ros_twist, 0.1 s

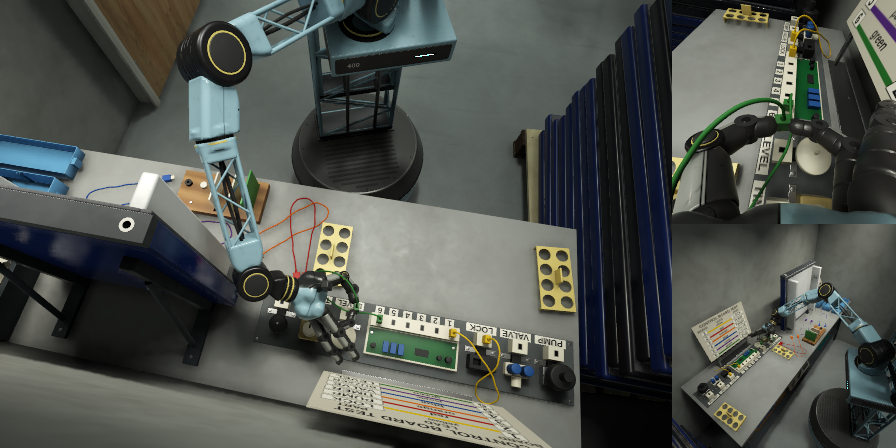R 822 -161 113, 27 80 -53, 96 -28 7, 13, tips 0 -20 158, 30 120 162, 0 16 160, -30 126 155. Base. Camera 993 -209 1140, -36 3 -93, 15 99 -3

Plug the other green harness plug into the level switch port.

twist: {linear: {x: 0.010, y: -0.049, z: -0.048}, angular: {x: 0.14, y: 0.16, z: -0.24}}
gripper: {position: 0.000}
thumb: {thumb_x: 0.000, thumb_y: 0.000, thumb_z: 0.000}
index: {index_x: 0.000, index_y: 0.000, index_z: 0.000}
middle: {middle_x: 0.000, middle_y: 0.000, middle_z: 0.000}
ring: {ring_x: 0.000, ring_y: 0.000, ring_z: 0.000}
cmd_vel: {linear: {x: 0.000, y: 0.000}, angular: {z: 0.00}}
